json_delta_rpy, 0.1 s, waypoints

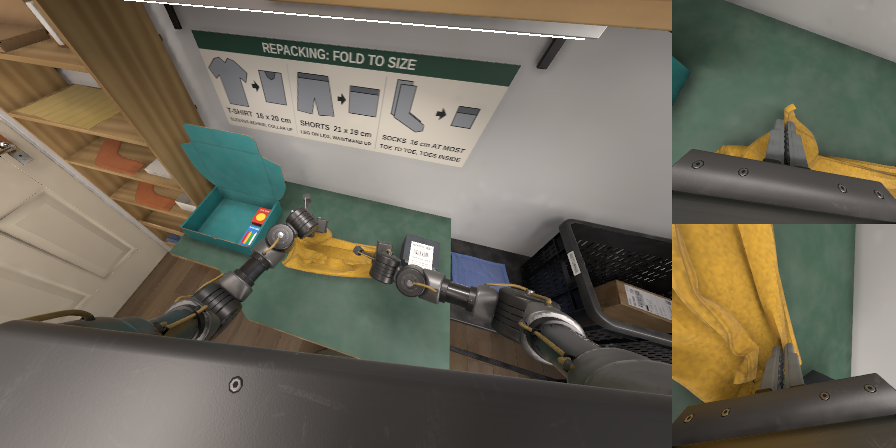R 533 -116 25, 64 -7 -77, 76 -8 64, 4. L 612 132 63, 56 -6 -82, -11 -99 0, 3. Base. Head 6 54. Camera 122 7 768, 58 6 -81, 10 -99 0

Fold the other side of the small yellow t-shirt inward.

{"right": {"position": {"x": 0.8, "y": 0.0, "z": 0.0}, "grip": 0.05}, "left": {"position": {"x": 18.7, "y": -1.8, "z": -1.3}, "rotation": {"roll": 0.6, "pitch": 4.3, "yaw": 0.0}, "grip": 0.00}, "base": {"forward": 0.3, "left": 0.0, "turn_left": 0.0}, "head": {"pan": 0.1, "tilt": -0.1}}
